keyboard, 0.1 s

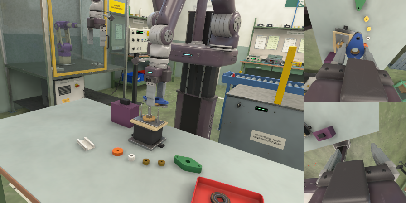R -290 68 1116, -1 100 1, -77 -1 63, 94. L 28 227 698, -1 100 -1, -56 -1 -83, 53. Base. Camera 438, 2 31 95, 100 -7 0

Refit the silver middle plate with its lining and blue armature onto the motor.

L> a4 w19 x14
